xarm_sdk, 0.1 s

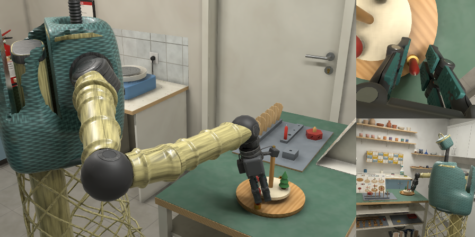R 504 -578 942, 25 -11 -96, -43 -90 -1, 28. Base. Camera -107 -1533 1667, 31 87 -39, 94 -34 -2
arm.set_servo_cartesian([503.5, -578.5, 942.2, -179.6, -15.6, -25.5])
arm.set_gripper_position(212)
base.move(0.0, 0.0, 0.0)

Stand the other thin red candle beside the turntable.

arm.set_servo_cartesian([498.8, -563.5, 976.0, -179.4, -15.4, -27.7])
arm.set_gripper_position(243)
